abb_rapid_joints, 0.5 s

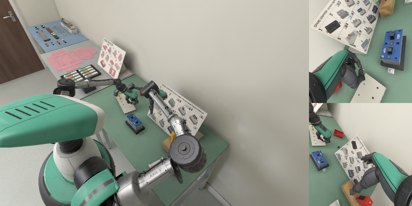R joints 120 23 -99 102 86 -63 56, 454 71 373, 1 1 -100, 88 48 1, 96, tips 15 -12 123, 21 106 124, 4 106 125, -13 107 122, -28 104 102. L joints 71 73 -87 80 118 -46 -55, 497 397 103, -1 1 -100, -70 72 1, 0, tips 17 -36 106, 19 -54 108, 7 -45 64, -10 -41 58, -22 -41 52. Torso joints 369. Base. Camera 26 -442 1036, 45 55 -70, 77 -64 -1
T_ROB_R: MoveAbsJ [119.8,22.6,-99.4,102.0,85.8,-63.1,55.9], vmax, fine, tool0;
T_ROB_R: g_MoveTo 96.0;
T_ROB_R: Set_thumb [15.0,-12.1,123.1];
T_ROB_R: Set_index [21.1,105.7,124.2];
T_ROB_R: Set_middle [4.0,106.4,125.3];
T_ROB_R: Set_ring [-12.5,106.7,121.6];
T_ROB_R: Set_little [-28.2,104.4,102.2];
T_ROB_L: MoveAbsJ [70.5,72.9,-87.4,79.9,117.6,-46.3,-55.0], vmax, fine, tool0;
T_ROB_L: g_MoveTo 0.0;
T_ROB_L: Set_thumb [17.5,-35.5,106.5];
T_ROB_L: Set_index [19.2,-54.2,107.8];
T_ROB_L: Set_middle [6.6,-44.9,64.3];
T_ROB_L: Set_ring [-10.3,-41.3,57.8];
T_ROB_L: Set_little [-21.5,-41.1,52.2];
Set_torso [368.6];
Set_base [0.0,0.0,0.0];

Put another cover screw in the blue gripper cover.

T_ROB_R: Set_thumb [14.9,-12.0,123.1];
T_ROB_R: Set_index [21.1,105.6,124.3];
T_ROB_R: Set_middle [3.9,106.3,125.3];
T_ROB_R: Set_ring [-12.6,106.7,121.6];
T_ROB_R: Set_little [-28.2,104.3,102.2];
T_ROB_L: MoveAbsJ [71.9,65.1,-87.7,87.4,118.2,-58.1,-68.8], vmax, fine, tool0;
T_ROB_L: Set_thumb [18.5,-39.5,104.9];
T_ROB_L: Set_index [19.3,-51.1,106.1];
T_ROB_L: Set_middle [6.6,-45.0,64.3];
T_ROB_L: Set_ring [-10.6,-41.6,57.6];
T_ROB_L: Set_little [-21.0,-41.0,52.0];
Set_base [0.0,0.1,0.0];
